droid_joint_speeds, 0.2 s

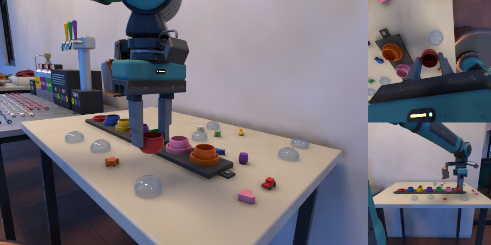R joints 64 -8 115 0 73 -138, 281 -450 79, -1 0 -100, -96 27 0, 42. Camera 0 -680 191, 84 50 -23, 52 -86 4

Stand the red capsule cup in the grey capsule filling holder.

[-0.41, -0.22, 0.19, 0.03, 0.01, 0.27, 0.64]
